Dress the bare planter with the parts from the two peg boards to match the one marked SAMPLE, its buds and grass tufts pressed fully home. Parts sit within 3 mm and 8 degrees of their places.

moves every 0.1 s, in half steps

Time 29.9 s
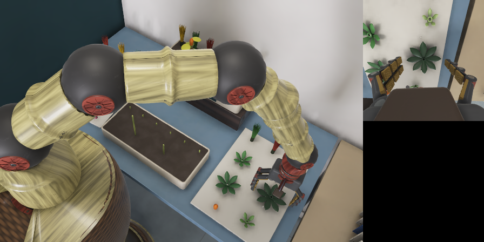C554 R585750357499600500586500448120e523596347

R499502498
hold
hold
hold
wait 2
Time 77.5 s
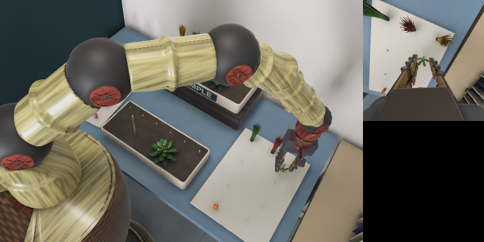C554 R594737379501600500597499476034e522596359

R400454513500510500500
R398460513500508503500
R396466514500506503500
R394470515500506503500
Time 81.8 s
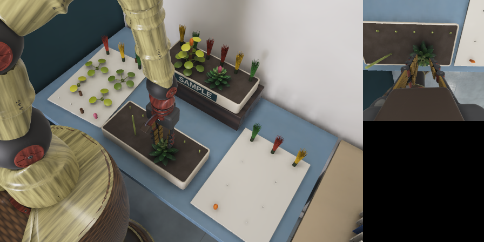C554 R492724392501600500585499447034e471553374

hold
hold
R499504498
R499512498
R499514498
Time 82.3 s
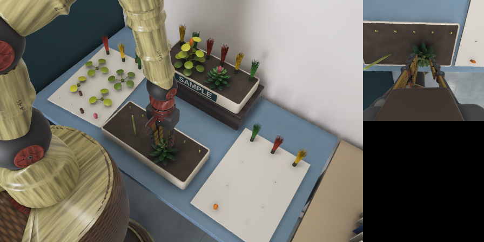C554 R492725392500600500585499447034e472555375

R499512498501500502515
R499506498
hold
hold
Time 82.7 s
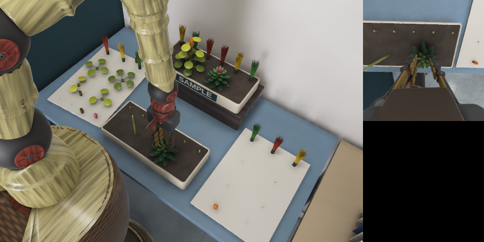C554 R492727392500600500585500447038e473557375

hold
hold
hold
hold
R499486498
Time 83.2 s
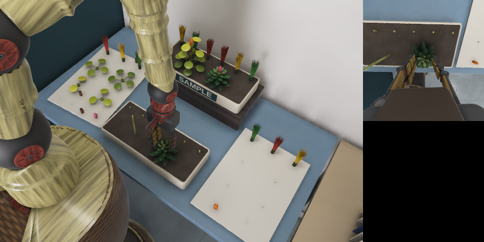C554 R492727392500600500585500447049e473556375

R499470498
R493444503
R480426511500500500479
R459426525
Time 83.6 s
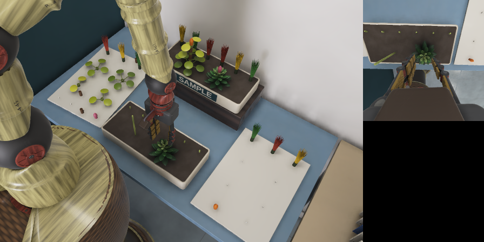C554 R490717393500600500585500447049e466548371

R438436542500502500500
R424454553
R417472559498502501500
R412486560500504503500
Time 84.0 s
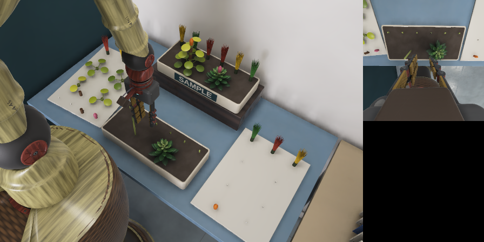C554 R475707404501600499584499445032e451541372

R412494560
R413500557503502503500
R413504557
R411508558503502503500
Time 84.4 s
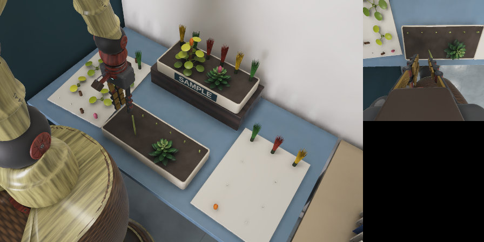C554 R456707417501600499583499444028e441541379

R411512558
R414520559501504502500
R417530553
R422546550503502503500
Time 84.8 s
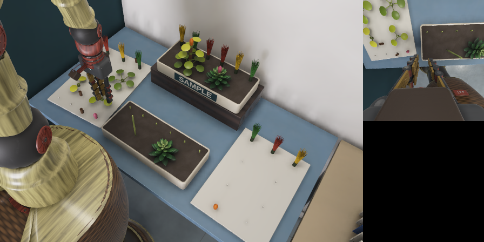C554 R437711430502600499581498442028e431546389

R431560545503502503500
R443572535
R456578525
R470578517
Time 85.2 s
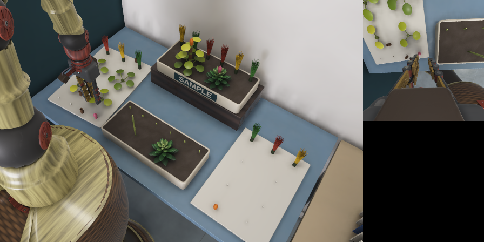C554 R424727438501600499581498441028e424559403

R483570508503500503500
R491556502
R496544498
R497528497
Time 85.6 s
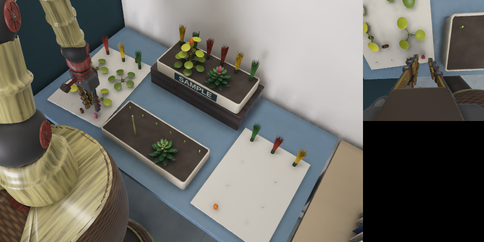C554 R422740440500600499581499441028e423570412

R499516498
hold
R502500496
hold
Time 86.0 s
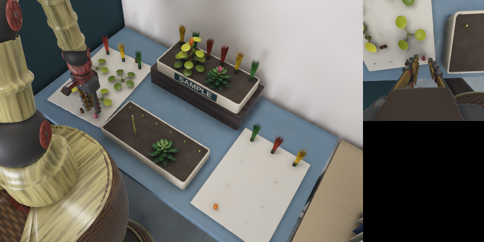C554 R422743440500600500581500441028e423572413

hold
R498506494
R497516493
R497526493
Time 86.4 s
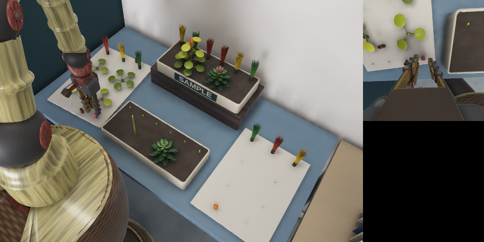C554 R421745439500600500581500441028e422574414

R497530497
R499524496
R500514497
hold
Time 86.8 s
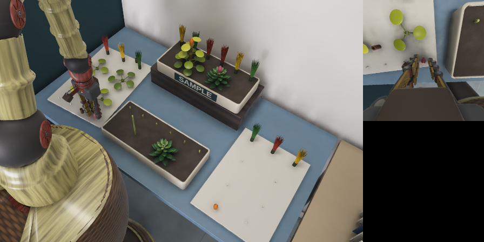C554 R421750439500600500581500441028e422579416

hold
R500496497500500500472
hold
hold
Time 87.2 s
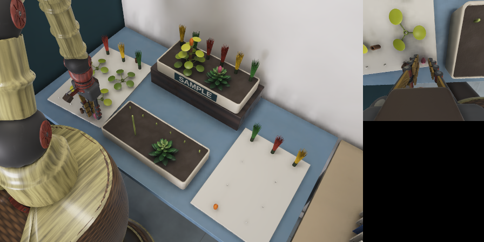C554 R421751439500600500581500441027e422579417

hold
hold
hold
hold
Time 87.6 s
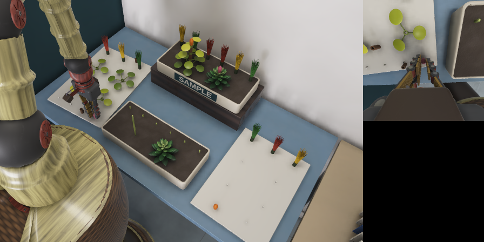C554 R421751439500600500581500441013e422579417

hold
hold
hold
R500484497
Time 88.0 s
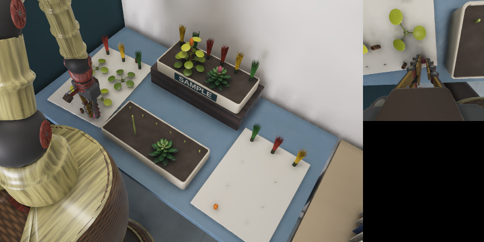C554 R421750439500600499581500441013e422579416

R500470497
R500448497
R502426496
R503404497
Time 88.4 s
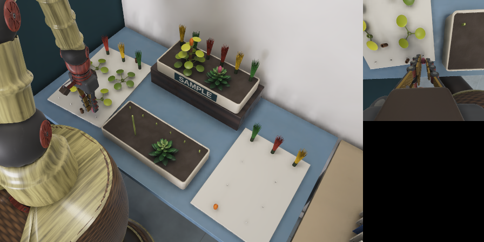C554 R421738439500600500581500441013e422570411

R506394495
R522394485
R539404472
R559418458
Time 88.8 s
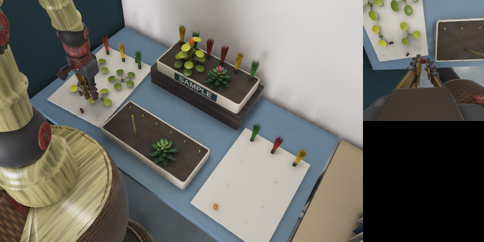C554 R427716435500600501581501441013e425552396

R574434448
R583450444
R588462440
R590470436
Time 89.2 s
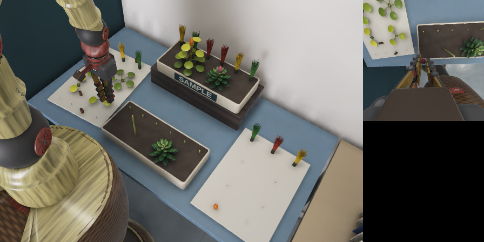C554 R445706423499600501581501441013e435542383

R590476436
R591478435
R593482433
R593486433
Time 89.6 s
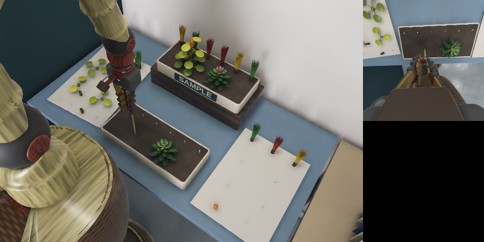C554 R465703410499600501581501441013e444538372

R593490433
R592500436
R589512439
R574530446
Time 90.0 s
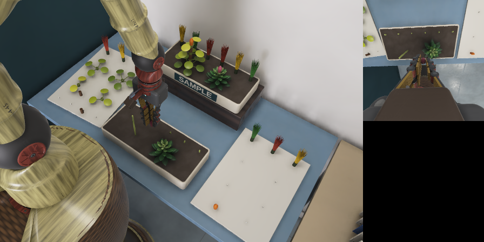C554 R484704397499600501581501441013e454539366

R557542457
R536546471
R517542486
R505532493
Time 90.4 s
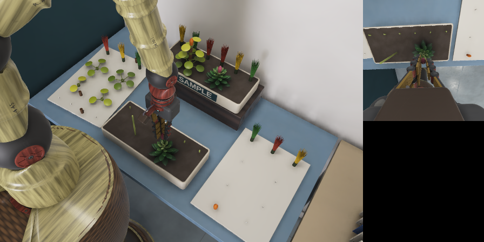C554 R491714393500600500581500441013e465545369

R500518497
hold
R499500498
hold
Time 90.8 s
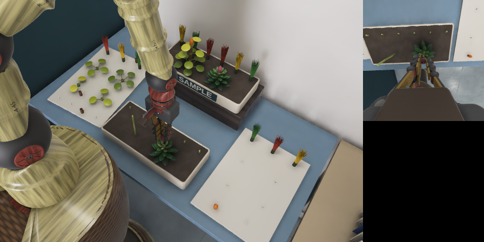C554 R491716392500600500581500441013e466547370

hold
hold
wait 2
R499508496
R499518496
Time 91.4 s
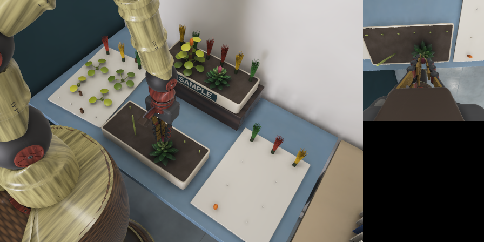C554 R491716392500600500581500441013e467548370

R499526498
R500526500
R499522498
R497514497
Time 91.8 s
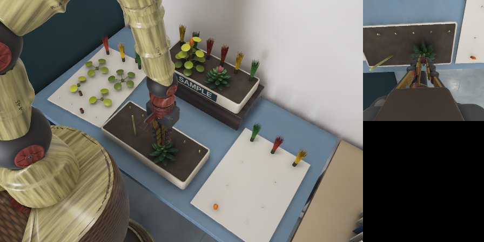C554 R491722392500600499581500441013e470553374

R499510498
R499508498
R499506498
hold
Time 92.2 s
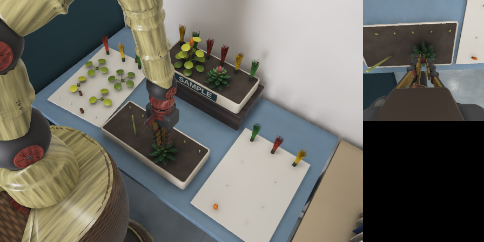C554 R491724392500600500581500441013e471554374

hold
hold
R499506498
R497510497
R497512497
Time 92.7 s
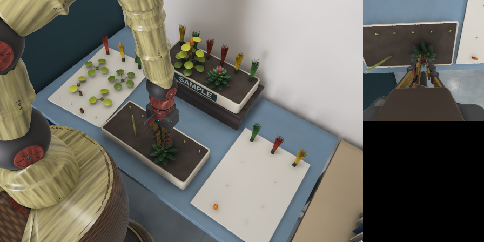C554 R491724392500600500581500441013e471554375

R497514497
R497510497
hold
hold
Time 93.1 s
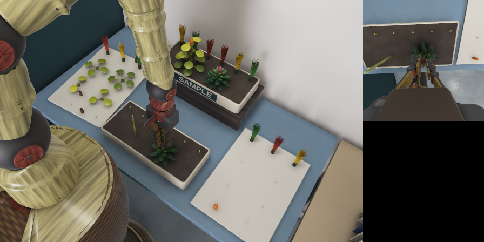C554 R491725392500600500581499441013e472555375

R499500498
R499496498
R499494498
hold
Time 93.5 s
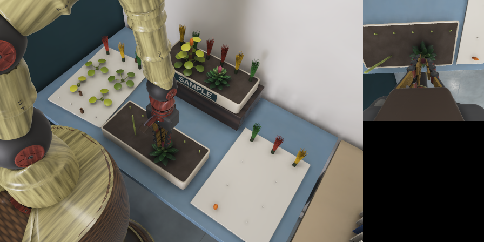C554 R491725392500600499581500441013e472555375

hold
R499494498501500502515
hold
hold
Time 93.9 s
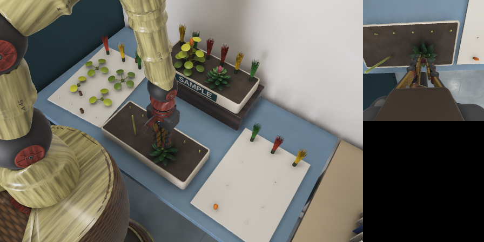C554 R492725392499600500581500441014e472555375

hold
hold
hold
hold
hold
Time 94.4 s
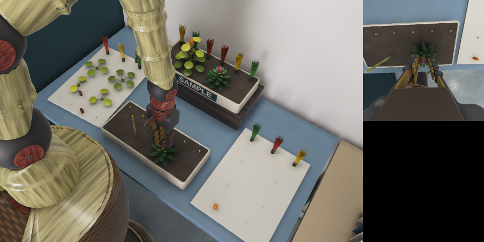C554 R491725392499600500581500441028e472555375

R500486497
R498472501502502499540
R493462511502508499540
R486462524500514500540
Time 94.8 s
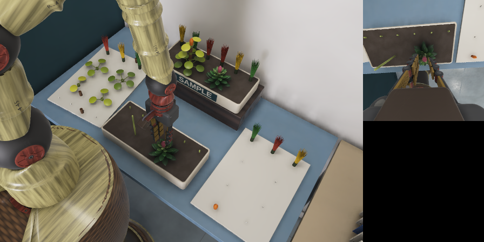C554 R491719394500600501578500438031e469551373

R477476544498524501540
R467492565500532500540
R460506581500534500540
R455516587500532500540
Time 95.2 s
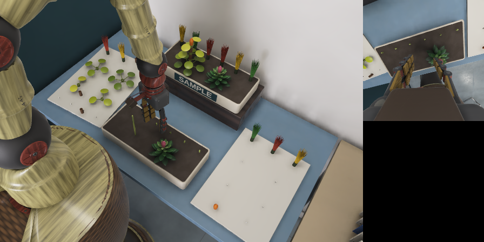C554 R483719409501600499562499422063e462550380

R452522590501528502540
R452526590501526502540
R453528589503528500540
R453530589503532500540
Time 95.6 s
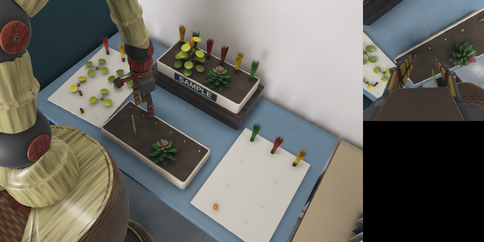C554 R473725429501600499544499410074e456557394

R454530590504534502540
R454530590504534502540
R453530589503534500540
R453530589503534500535
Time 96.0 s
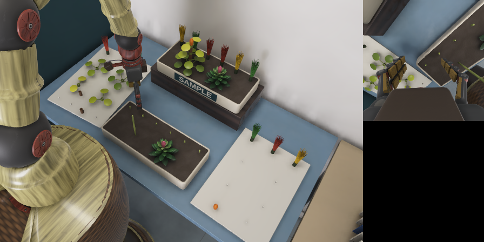C554 R462732449501600499519499402108e449566407

R456530589503530500500
R456530589504526502500
R455532587503524503500
R455532587503524500500
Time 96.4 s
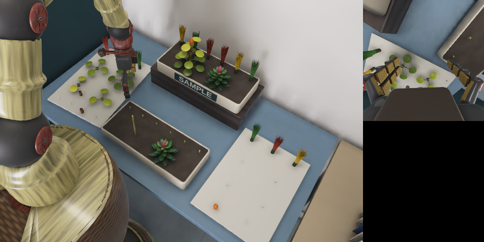C554 R452739469500600499499499400130e443577418

R456532586503526500500
R457532583503530500500
R465532569503532500500
R476528550504532502500
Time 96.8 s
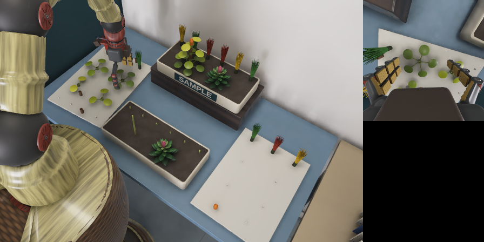C554 R443747486501600498476499403130e436589428

R489518524504522502500
R497510505503510500500
R499504498
hold
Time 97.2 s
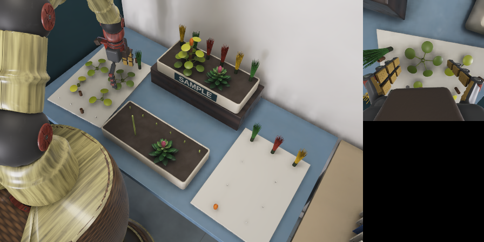C554 R442750488500600499469500405130e436593430

hold
hold
R499504496
R495512494
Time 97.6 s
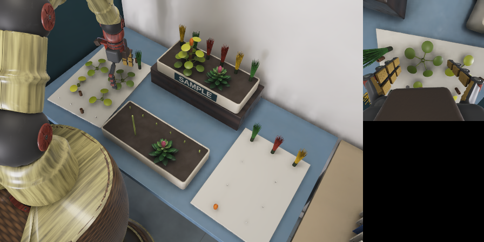C554 R442751488500600500469500405130e436593430

R495520494
R496522495
R497520497
R500512497
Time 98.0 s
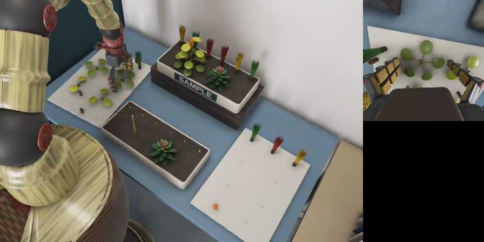C554 R441756488500600499469500405130e435598431

hold
hold
R499496496501502502480
hold
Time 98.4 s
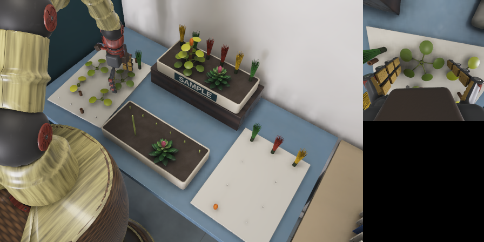C554 R441757487500600500468500405130e435598431

hold
R500496500
hold
hold
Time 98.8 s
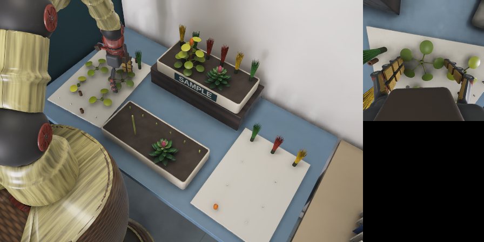C554 R441756488500600500468500405115e435598431

hold
hold
hold
R500496497500500500495
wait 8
R502496496
hold
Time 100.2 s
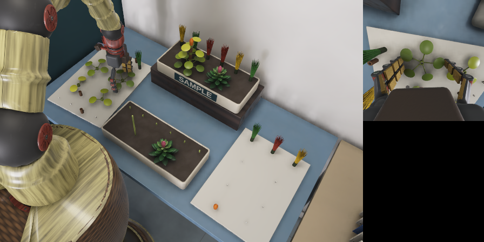C554 R441756488500600500468500405114e435598431

hold
R500494497
hold
R500494497
R500484497
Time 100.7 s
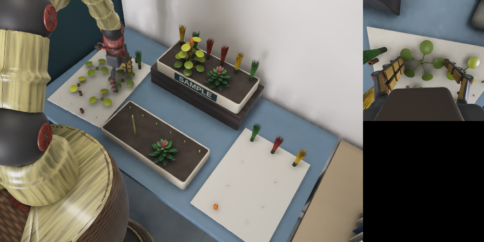C554 R441756488500600500468500405114e436598431

R500470497
R501448492
R503430482
R511414466500498500500
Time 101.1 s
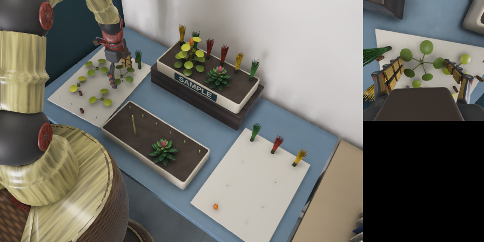C554 R442746486500600501468501405114e435589428

R516410446
R519418428497496500500
R523428417497496500500
R526438410497496500500
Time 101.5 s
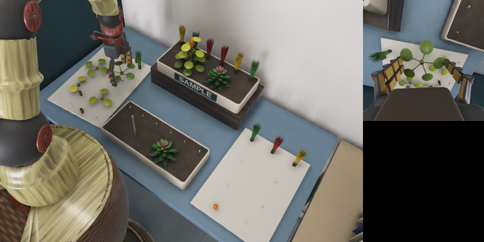C554 R446729472500600501471501404114e437570416

R527444406
R529450402497496500500
R528456401
R528458398497498500500
